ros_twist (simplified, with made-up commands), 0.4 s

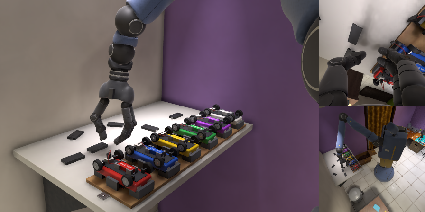R 475 -686 872, 12 16 -98, -96 27 -7, 31, tips 0 -27 176, 15 26 178, -15 26 178. Base. Camera 356 109 1231, -4 -95 -31, -100 3 3

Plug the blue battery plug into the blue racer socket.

twist: {linear: {x: -0.017, y: -0.028, z: -0.003}, angular: {x: 0.05, y: 0.23, z: -1.20}}
gripper: {position: 0.031}
thumb: {thumb_x: 0.000, thumb_y: 0.000, thumb_z: 0.000}
index: {index_x: 0.000, index_y: 0.000, index_z: 0.000}
middle: {middle_x: 0.000, middle_y: 0.000, middle_z: 0.000}
cmd_vel: {linear: {x: 0.000, y: 0.000}, angular: {z: 0.000}}
